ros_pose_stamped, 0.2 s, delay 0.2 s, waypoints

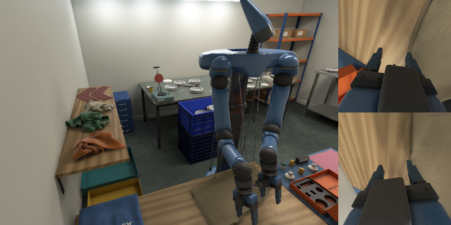R 717 -244 880, 33 10 -94, -80 -50 -34, 66. L 618 -77 876, 30 9 -95, -81 -50 -31, 66. Base. Camera 1238 -614 1676, -90 5 -44, 6 100 -2
right_pose: {position: {x: 0.7167, y: -0.2438, z: 0.8797}, orientation: {x: -0.857, y: 0.485, z: -0.123, w: 0.126}}
right_gripper: {position: 0.0655}
left_pose: {position: {x: 0.6184, y: -0.0773, z: 0.8758}, orientation: {x: -0.859, y: 0.486, z: -0.110, w: 0.117}}
left_gripper: {position: 0.0660}
base: {forward: 0.0000, left: 0.0000, turn_left: 0.000}

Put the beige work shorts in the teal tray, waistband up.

right_pose: {position: {x: 0.6916, y: -0.2486, z: 0.8841}, orientation: {x: -0.913, y: 0.369, z: -0.133, w: 0.108}}
left_pose: {position: {x: 0.6185, y: -0.0875, z: 0.8818}, orientation: {x: -0.917, y: 0.374, z: -0.098, w: 0.094}}
base: {forward: -0.0005, left: 0.0000, turn_left: 0.000}
